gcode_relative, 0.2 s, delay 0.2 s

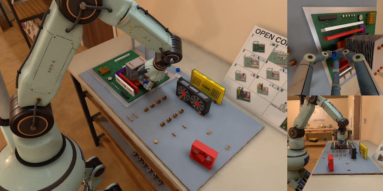R 416 2 63, -7 50 -87, 66 68 33, 19, tips 0 -18 146, 15 6 146, -14 11 146. Base. Camera -37 -581 726, 42 56 -71, 78 -63 -4

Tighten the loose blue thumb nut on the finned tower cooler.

G91 G1 X-0.7 Y1.5 Z-2.5 A0.0 B0.0 C0.2 S22.6
M100 (index) 0.4 1.2 0.9
